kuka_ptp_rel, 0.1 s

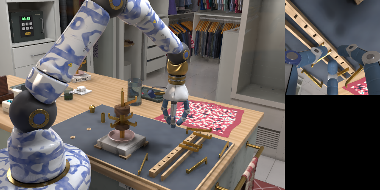R joints 24 32 6 96 -4 52 -37, 519 -163 120, 1 -1 -100, 94 35 1, 20, tips 0 -18 146, 16 9 147, -15 9 146. Torso joints 592. Base. Camera -376 -604 572, 79 51 -34, 55 -83 3

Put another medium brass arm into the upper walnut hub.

PTP_REL {A1 0.64, A2 1.95, A3 -1.48, A4 -1.12, A5 1.31, A6 -0.80, A7 3.50}
GRIP(20.0)
